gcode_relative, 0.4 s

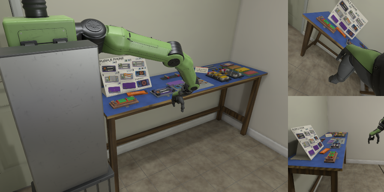R 155 -695 104, -3 -7 -100, 100 -1 -3, 43, tips 15 7 124, 15 86 126, 7 44 74, -10 40 66. Base. Camera -696 64 722, 77 -46 -44, -51 -86 1

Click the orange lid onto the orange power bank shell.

G91 G1 X0.0 Y0.0 Z0.0 A0.0 B0.0 C0.0 S42.7
M100 (base) 51.5 0.0 -0.1
